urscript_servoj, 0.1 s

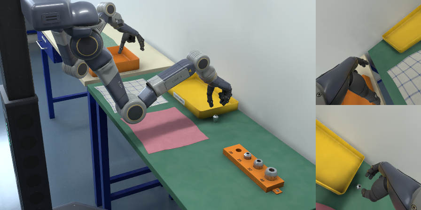R joints 9 33 -8 81 5 -76 0, 607 -220 90, 0 0 -100, 100 0 0, 37, tips 15 21 124, 24 73 126, 7 73 125, -10 40 66, -22 39 60. L joints 27 23 0 109 16 -98 -20, 470 333 146, 0 0 -100, -100 0 0, 96, tips 15 12 123, 23 -106 124, 6 -106 125, -10 -40 67, -21 -39 60. Torso joints 653. Base. Camera -265 -1406 858, 40 78 -48, 89 -45 2
servoj([0.1555, 0.5703, -0.1405, 1.4134, 0.0827, -1.3281, -0.0047]) # right
rq_move(158) # right
set_thumb([0.015, 0.021, 0.124]) # right
set_index([0.024, 0.073, 0.126]) # right
set_middle([0.007, 0.073, 0.125]) # right
set_ring([-0.010, 0.040, 0.066]) # right
set_little([-0.022, 0.039, 0.060]) # right
servoj([0.4695, 0.3934, -0.0030, 1.9073, 0.2806, -1.7019, -0.3424]) # left
rq_move(0) # left
set_thumb([0.015, 0.012, 0.123]) # left
set_index([0.023, -0.106, 0.124]) # left
set_middle([0.006, -0.106, 0.125]) # left
set_ring([-0.010, -0.040, 0.067]) # left
set_little([-0.021, -0.039, 0.060]) # left
set_torso([0.653])
set_base([0.000, 0.000, 0.0000])

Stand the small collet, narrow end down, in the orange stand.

servoj([0.1583, 0.5507, -0.1398, 1.3925, 0.0825, -1.2880, -0.0109]) # right
rq_move(163) # right
set_thumb([0.015, 0.023, 0.124]) # right
set_index([0.023, 0.071, 0.126]) # right
set_middle([0.007, 0.071, 0.125]) # right
set_little([-0.021, 0.039, 0.059]) # right
set_ring([-0.010, -0.040, 0.066]) # left
set_little([-0.022, -0.039, 0.060]) # left
set_base([0.000, 0.000, -0.0004])
